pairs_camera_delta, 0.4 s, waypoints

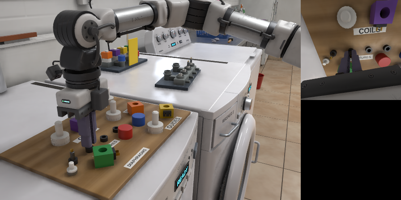R -128 82 558, 0 93 37, 34 -35 87, 7. Base. Camera 317, 0 -93 -36

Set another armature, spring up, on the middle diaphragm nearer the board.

position x=+10 y=-45 z=+2 rotation rx=+0.1 ry=-0.1 rz=+0.1 grip=-7 | base forward=+0 left=+0 turn_left=+0.0
